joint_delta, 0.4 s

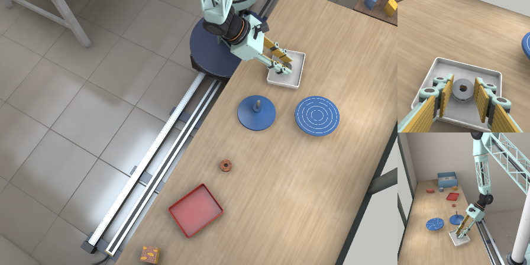R joints -25 54 140 106 49 -19, 373 426 39, -27 67 -69, 93 38 0, 41. Torso joints 165. Camera 1079 569 1139, -27 -24 -93, -51 86 -8

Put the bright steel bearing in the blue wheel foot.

R525428493481485604490
